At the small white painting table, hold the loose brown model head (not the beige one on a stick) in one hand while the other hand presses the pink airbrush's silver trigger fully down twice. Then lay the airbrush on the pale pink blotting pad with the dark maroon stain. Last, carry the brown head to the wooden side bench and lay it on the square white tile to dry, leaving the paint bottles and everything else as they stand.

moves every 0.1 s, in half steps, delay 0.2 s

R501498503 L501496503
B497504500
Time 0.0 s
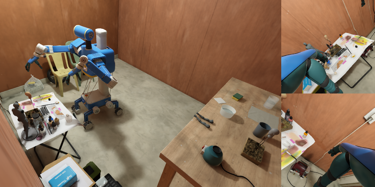C536 R256710602500600500424500435096t515488623i521606624m504606625e252692694 L373700549500600500576500565096t515512623i521394624m504394625e453706570

B489513500
B482523500
B479526500
B485520501
B493511501
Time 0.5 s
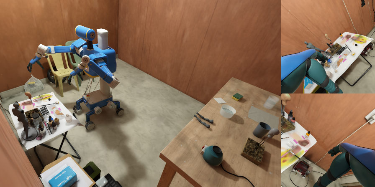C536 R263710602501600500424500435096t515488623i521606624m504606625e258692692 L379699549501600500576500565096t515512623i521394624m504394625e459706569

R489502504 B500512500
B501523499
B501538499
B500551499
B500560499
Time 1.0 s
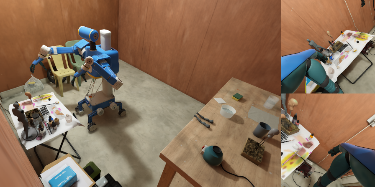C536 R269710598501600500424501435096t515488623i521606624m504606625e267692688 L386699545501600500576500565096t515512623i521394624m504394625e468705564

B500566499
B500566499
B500562498
B500555499
B500546499
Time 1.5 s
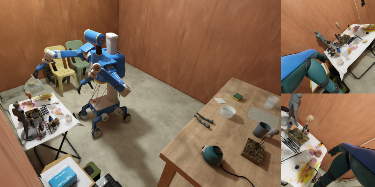C536 R293710571500600501424500435096t515488623i521606624m504606625e287692665 L409700518500600501576500565096t515512623i521394624m504394625e488706541

B500534500
B500521500
B501510500
B505514499
B511527499
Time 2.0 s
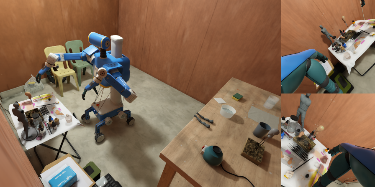C536 R305710557500600501424500435096t515488623i521606624m504606625e300692650 L421700503500600501576500565096t515512623i521394624m504394625e501705524

B516541499
B517547500
B515542500
B511529500
L497492512
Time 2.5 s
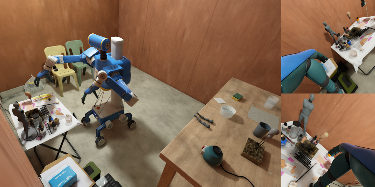C536 R310710541500600500424501435096t515488623i521606624m504606625e306692635 L426700487500600500576500565096t515512623i521394624m504394625e506706510

hold
hold
hold
hold
hold
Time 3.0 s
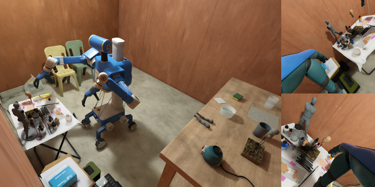C536 R310710538500600500424500435096t515488623i521606624m504606625e308693629 L427699484500600500576500565096t515512623i521394624m504394625e508705502

hold
hold
hold
hold
hold
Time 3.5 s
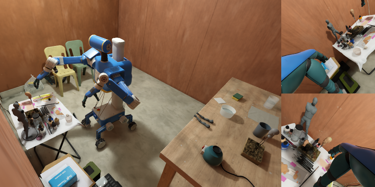C536 R312710537500600500424500435096t515488623i521606624m504606625e308692628 L428700483500600500576500565096t515512623i521394624m504394625e509706503

Ri501500500
Ri502500500m501500500
Ri502500500m502500500
Rm502500500
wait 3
R497502505500506500500t500502501i501497501m500498500 L484502506t500498501i500502501m500502500
R491508509500512500500t500511501i501485501m500488500 L463506509499498502500t500496501i500505501m500505500
R485518513497522501500t500512501 L434512513497496501500m500505500
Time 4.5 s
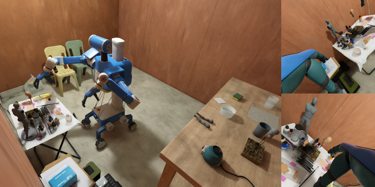C536 R311710537500600500424500435096t515488623i523606624m506606625e308692628 L428700483500600500576500565096t515512623i521394624m504394625e509706503

R481524517497528501500t500512501i500489500m500488500 L413516516496494503500t500496501i500503501m500501500
R477526520497532501500t500508501i500490500m500488500 L405520519496494503500t500491502i500505501m500502500
R477524520497532501500t500504499i500489500m500488500 L405520519496494503500t500498500i500501500m500501500
R480522519497530501500t500503498i500489500m500488500 L413520516498494504500t500492502i500505501m500503501e458422476
R481522517497528501500t500507499i500489500m500488500 L418518514497494505500t500485501i500509501m500506500e433476464
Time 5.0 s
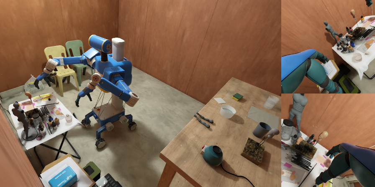C536 R308715539500600499413499450071t515503626i524588626m506590625e308695629 L412704485499600499574501567091t515506625i521400626m504398625e505693498

R481522517497528501500t500509500i500495500m500490500e498500504 L418518514497494505500t500503499i500499499m500501500e408526450
R479524517497530501500t500511500i500495500m500495500e497488505 L408520516497494505500e388548447
R475526519497534501500t500511500m500497500e497480507 L398522518496494503500e369554454
R474530523497536501500t500501500i500497500m500498500e497484505 L390524523496494503500
R474530523497538501500t501513497i499491498m500491497e497484505 L388524522496494503500i500499500
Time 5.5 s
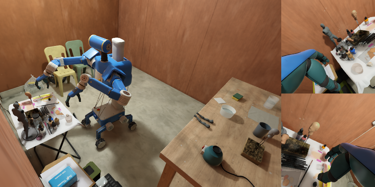C536 R303721543498600497404498474047t515513625i524574626m506574625e308696630 L391709488497600497570504571084t515501625i521404626m504402626e487688489

R474528523497538501500t500502500i500499500m500499500e499486502 L390524521496494505500
R476528522496538503500t501514498i499495499m500495499e500482496 L392524522496494505500
R476530524496538503500t499498501i500505501m500504502e500482496 L390524521496492505500
R476532524497538501500e500486496 L390526521496492505500
R472528522497538501500m500504501e502490492 L391524520496492505500
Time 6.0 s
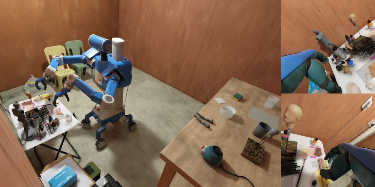C536 R296729548496600496400496506030t516524624i524568625m506569625e308692631 L363716493495600494566507575090t515506624i521401625m504401625e455698484

R475528521497536501500e502490492 L393524520496494505500
R477528520497536501500e502488492 L392524518496494503500
R476530522497538501500e502488492 L393528516496494503500
R475528519497538501500e502492490 L400532506496494503500
R475530519497538501500e502496486 L410538493497496505500
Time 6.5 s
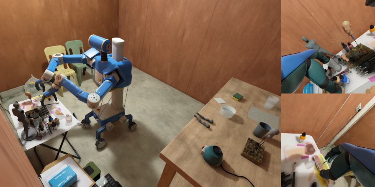C536 R289737553494600495407496537036t515521624i524572626m506572626e308688630 L336723498494599491561511578090t515506624i521401625m504401625e428701490

R477532520497536501500e505496485 L426546474498496504500e450524536
R478538518496536503500e503498484 L442550459
R482550516497528501500e504504482 L455554450
R489560510497518501500e504514486 L464554445
R495556506500510500500 L474548452
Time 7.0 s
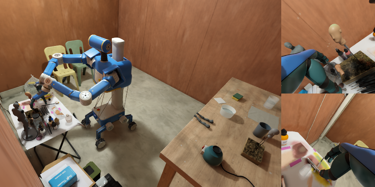C536 R283746558491599495424496565036t515521624i524572626m506572626e309687627 L314733495493599489558513581090t515506624i521401625m504401625e412705500

R499542502500504500500 L482534463
R502524501 L490516480
L498504490
L501496498499500502500
hold
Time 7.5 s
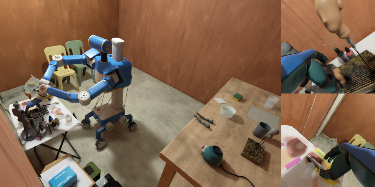C536 R281758559491599495430497571036t515521624i524572626m506572626e309691624 L307744485493599489558513581090t515506624i521401625m504401625e409708503

hold
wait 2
R502494501 L504494500
hold
R504494500
hold
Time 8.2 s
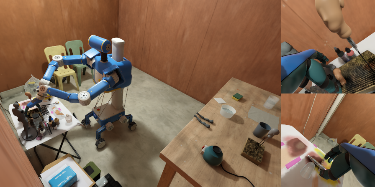C536 R281758560491599495430497571036t515521624i524572626m506572626e309691624 L307743485492599488558514581090t515506624i521401625m504401625e409708503

hold
hold
R498508499 L501508498500502500500
R496520498 L497522496500504500500
R496528500 L494538493500506500500
R498528499499498502500 L493544492
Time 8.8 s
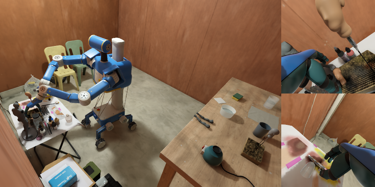C536 R281759559491599495430497571036t515521624i524572626m506572626e309691624 L307744484492599489558514580090t515506624i521401625m504401625e410708503

R500524500 L498544495500504500500
R500520500 L500538500
R499514502 L500528500
R502512501 L502522501
hold
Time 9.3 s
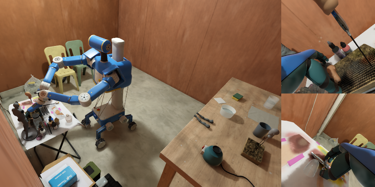C536 R280765559490599494429497571036t515521624i524572626m506572626e310695623 L306755483492599489561514578090t515506624i521401625m504401625e410713504

R504504502 L502504501
Rm501501500
Ri500500499 Lt500495500i500506500m500505500
R502502501
Lt500495500i500505500m500505500
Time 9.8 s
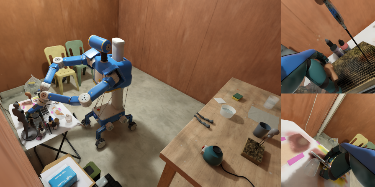C536 R280766559489599495429496571036t515521624i524572626m506572625e310696623 L306758483492599489561514578090t515506624i521401625m504401625e410714505

Lt500495500i500505500m500505500
Lt500495500i500505500m500505500
Lt500495500i500505500m500505500
Ri499499501 Lt500495500i500505500m500505500
Lt500495500i500505500m500505500
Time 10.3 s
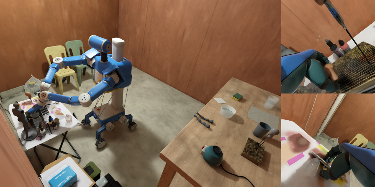C536 R280767559489599495429496571036t515521624i524573625m506572625e310696623 L306757483492599489561514578072t515497624i521411625m504409625e410714505

Rm501502501 Lt500496500i500505500m500505500
Lt499500500i500505500m500505500
Lt500498500i500502500m500501500
R502502501501500498500 Lt500491500i500504500m500501499
Lt501483499i500507499m500503499
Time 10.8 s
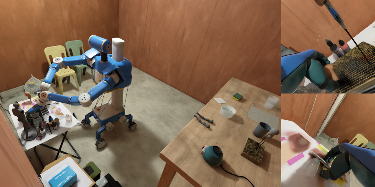C536 R280767559489599495429496571036t515521624i524572626m506572625e310696623 L306757483492599489561514578063t515494624i521416625m504415626e410714505

Ri498499500 Lt501482499i500509499m500505499
L502488501i499511499m500507499
Ri498499499m501502501 L502472501t501483499i499512500
R502502501 L505450504e504476491
L507434508e506468487
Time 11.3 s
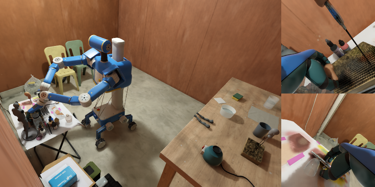C536 R280766559490599495429496571036t515521624i524572626m506572625e310696623 L306756483492599489561514578061t515492624i521416625m504415625e410714505

L522428519e513472482
L545436537e530486474
L566452553e545502470
L577466561e554510470
Ri498498500m501502502 L580476564e548506474
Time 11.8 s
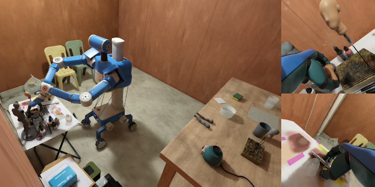C536 R280767559490599495429496571037t515521624i524573625m506572625e310696623 L312742488492599489561514578060t515491624i521417626m504415625e413709501

L577480561
L566484553
L548488538
L528492524
L513496510
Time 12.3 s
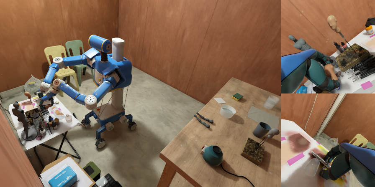C536 R280766559490599495429496571036t515521624i524572625m506572626e310696623 L330736502491599488561515578060t515491624i521417626m504415625e424710494

hold
Rm502503501
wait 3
L499498502
L497500501
hold
hold
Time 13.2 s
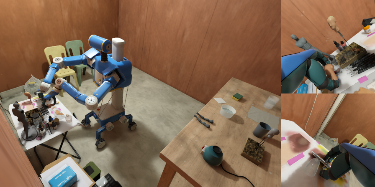C536 R280766559490599495429496571036t515521624i524573625m506572626e310696623 L332736504492599489561514578060t515491624i521417626m504415625e426711494

Rm502503501
Rm502503500
R502502501
R502500501
R502496501t500505500i499494500m501497501
Rm500496501
Rt500505500i500494500m500496500
Rt500505500i500493500m500495500
Rt500499500i500493500m500495500
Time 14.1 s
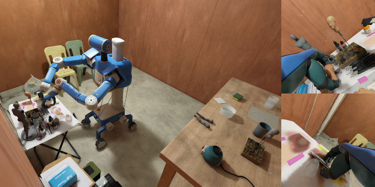C536 R280766559490599495429496571031t515524624i524570626m507570625e310695623 L332736504492599489561514578060t515491624i521417626m504415625e425711494

Rt500499500i500493500m500495500
Ri499492499m500495500
Ri499492499m500495500
Ri499497499m500495500
Rm500494499
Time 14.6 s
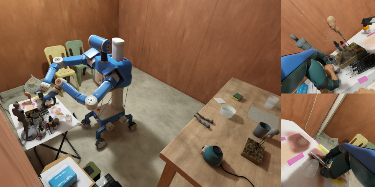C536 R280766559490599495429496571024t515524625i524562626m506564625e310695623 L332736504492599489561514578060t515491624i521417626m504415625e425711494

Rm500494499 Lt500483499i499511499m502506500
Rt501510498i499495499m500497499
Rt502522495i498490497m500493497
Rt503532489i497484494m499488493
Rt503533488i497484494m499486493
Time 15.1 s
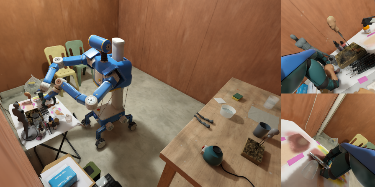C536 R280766559490599495429496571022t515523625i524560626m506560626e310695623 L332736504492599489561514578060t515491625i521417626m504415626e425711494

Ri497483493m499486493
hold
Rm499487494
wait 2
Rt502516495i498492497m500494497
Rt501500500i500501500m501500500
Rt500498500i500502500m500502500
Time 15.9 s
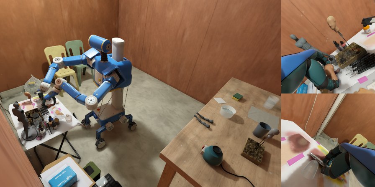C536 R280766559490599495429496571014t515529624i524557625m506557624e310695623 L332736504492599489561514578060t515491625i521417626m505415626e425711494

Rt500498500i500504500m500504500
Rt500495499i500512500m500510500
Ri500513499m500512500
Rt500497500i500512500m500509501
Rt500502500i499508499m500506501
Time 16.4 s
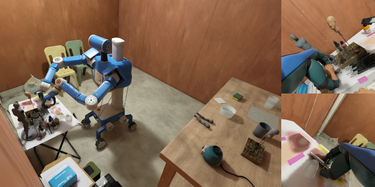C536 R280766559490599495429496571029t515522624i524566625m506565624e310695623 L332736504492599489561514578060t515491625i521417626m505415626e425711494

Rt500507500i500498500m500497501
Ri500497500
Rt500505500m500496500
Rt500499500i500496500m500495500
Rm500495500 Lt502483498m500507499
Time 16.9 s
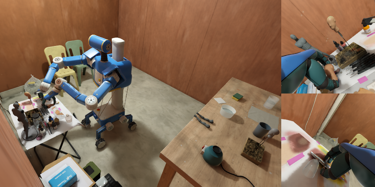C536 R280766559490599495429496571031t515525624i524572625m506569625e310695623 L332736504492599489561514578060t515491625i521417626m505415626e425711494

Ri500496500m500495500
Ri500496500m500495500
Ri499496500m500495500
Ri499496500m500495500
Ri500495500m500500499
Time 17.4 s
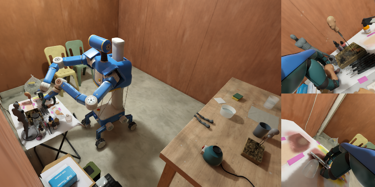C536 R280766559490599495429496571027t515523624i524567625m506562626e310695623 L332736504492599489561514578060t516491624i521417626m504415626e425711494

Ri500495500
Ri500495500
Ri499495500
Ri499494500
Ri500493499
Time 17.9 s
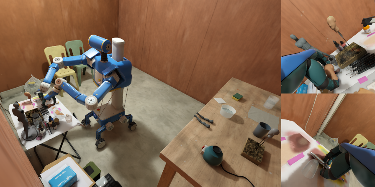C536 R280766559490599495429496571024t515523624i524561626m506562625e310695623 L332736504492599489561514578060t516491624i521417626m504415626e425711494

Rt501512498i499494498m500496499
Rt502525493i498490495m500491496 Lt500484499
Rt503529491i497488495m500489495
Rt502521494i498489496m500493497
Rt502519494i497488496m499492497
